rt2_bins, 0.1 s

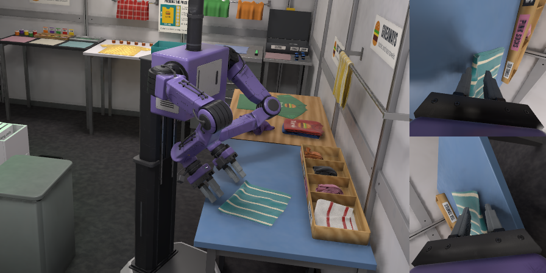R 302 -196 839, 76 0 -65, -65 0 -76, 34. L 302 5 839, 76 0 -65, 65 0 76, 30. Base. Camera 1006 -1599 1709, -45 81 -37, 86 50 6

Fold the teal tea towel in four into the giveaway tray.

0 133 128 135 128 133 128 135 130 129 134 128 137 128 152 128 128 128
